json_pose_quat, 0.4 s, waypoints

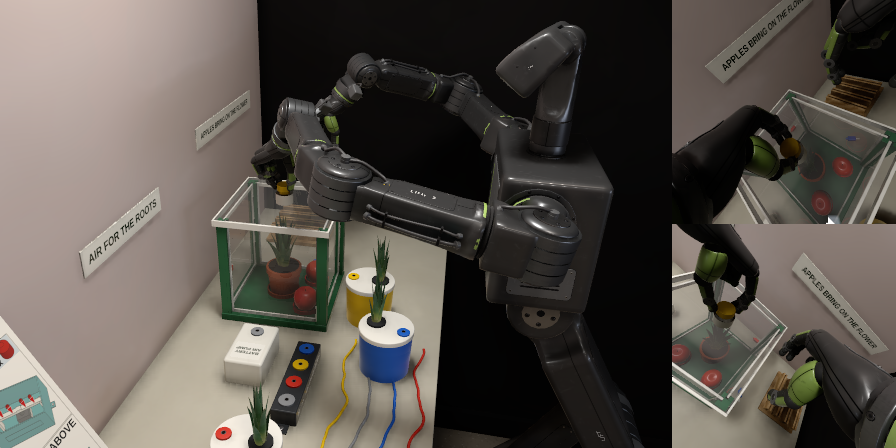R 508 -311 337, 1 1 -100, 99 17 1, 57, tips 15 11 125, 24 82 125, 6 83 125, -10 40 66, -21 39 60. L 554 -160 306, -12 -18 -98, -88 48 2, 26, tips 16 -24 124, 23 -66 126, 7 -64 126, -10 -43 56, -22 -42 51. Base. Camera 194 1058 835, 17 -88 -44, -98 -20 2
{"right": {"position": [0.508, -0.311, 0.337], "rotation": [0.001, 0.646, 0.763, 0.004], "gripper": 0.057, "thumb": [0.015, 0.011, 0.125], "index": [0.024, 0.082, 0.125], "middle": [0.006, 0.083, 0.125], "ring": [-0.010, 0.040, 0.066], "little": [-0.021, 0.039, 0.060]}, "left": {"position": [0.554, -0.160, 0.306], "rotation": [0.099, 0.509, -0.854, 0.049], "gripper": 0.026, "thumb": [0.016, -0.024, 0.124], "index": [0.023, -0.066, 0.126], "middle": [0.007, -0.064, 0.126], "ring": [-0.010, -0.043, 0.056], "little": [-0.022, -0.042, 0.051]}, "base": [0.000, 0.000, 0.000]}

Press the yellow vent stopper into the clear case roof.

{"right": {"index": [0.024, 0.083, 0.125], "middle": [0.006, 0.082, 0.125]}, "left": {"position": [0.554, -0.160, 0.304], "gripper": 0.011, "thumb": [0.018, -0.043, 0.119], "index": [0.022, -0.053, 0.122], "middle": [0.006, -0.059, 0.123], "little": [-0.021, -0.041, 0.051]}}
